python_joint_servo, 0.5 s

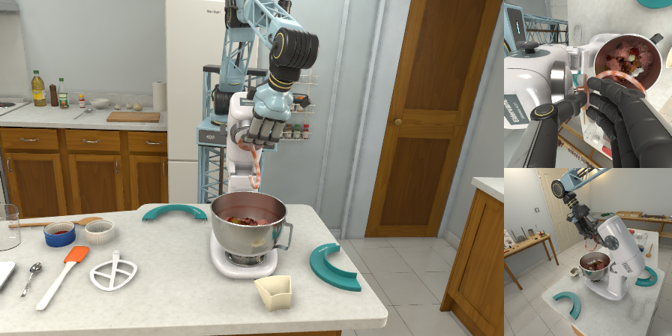R joints -14 39 9 69 -13 103 6, 698 186 404, -42 -30 -86, 84 23 -49, 0, tips 0 -12 175, 30 7 177, 0 9 177, -30 7 177. Torso joints 647. Camera 1677 272 675, -93 -9 -35, -12 99 6
arm.servo_j([-0.251, 0.683, 0.162, 1.197, -0.221, 1.797, 0.098])
arm.gripper.move(0.000)
arm.move_thumb(0.000, -0.012, 0.175)
arm.move_index(0.030, 0.007, 0.177)
arm.move_middle(0.000, 0.009, 0.177)
arm.move_ring(-0.030, 0.007, 0.177)
torso.move(0.647)

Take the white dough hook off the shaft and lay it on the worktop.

arm.servo_j([-0.038, 0.672, 0.207, 1.229, 0.146, 1.741, 0.107])
arm.gripper.move(0.001)
arm.move_thumb(0.000, 0.024, 0.151)
arm.move_index(0.030, -0.010, 0.168)
arm.move_middle(0.000, -0.010, 0.168)
arm.move_ring(-0.030, -0.013, 0.167)
